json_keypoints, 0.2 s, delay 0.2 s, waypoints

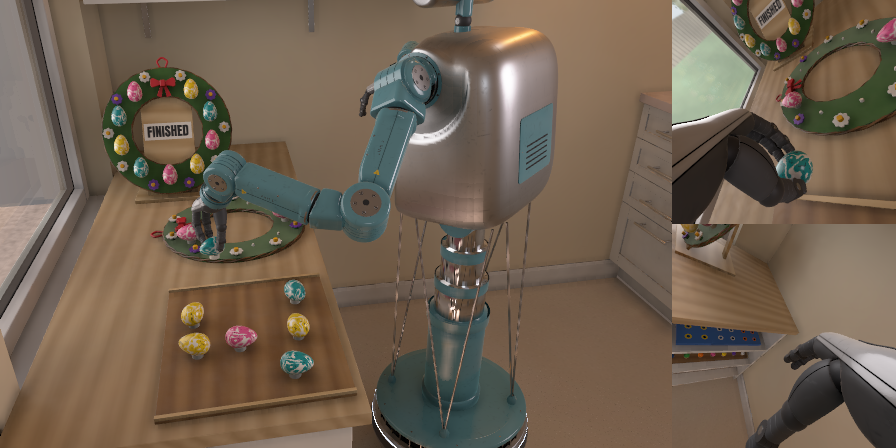R 442 -203 202, 0 0 -100, 100 0 0, 96, tips 15 -12 123, 21 106 124, 4 106 125. L 327 566 110, 0 0 -100, -100 10 0, 32, tips 15 -21 124, 25 -69 126, 7 -69 125. Base. Camera -621 1267 719, 58 -69 -44, -77 -64 -1
{"right": {"points": [442.1, -202.5, 321.7, 384.1, -202.7, 201.7, 500.1, -202.6, 201.7], "thumb": [15.0, -12.0, 123.1], "index": [21.2, 105.6, 124.2], "middle": [4.0, 106.3, 125.3]}, "left": {"points": [328.0, 565.5, 230.0, 301.4, 568.2, 110.2, 353.5, 563.1, 109.9], "thumb": [15.4, -21.4, 124.3], "index": [24.7, -68.9, 125.6], "middle": [6.8, -68.5, 125.2]}, "base": [0.0, 0.0, 0.000]}

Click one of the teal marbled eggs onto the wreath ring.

{"right": {"points": [442.1, -203.0, 322.1, 384.1, -203.1, 202.1, 500.1, -203.0, 202.1]}, "left": {"points": [382.8, 515.2, 229.3, 365.3, 522.2, 109.4, 400.0, 507.7, 109.3], "thumb": [18.3, -49.5, 115.6], "index": [22.5, -53.7, 121.5], "middle": [6.0, -55.0, 120.2]}}
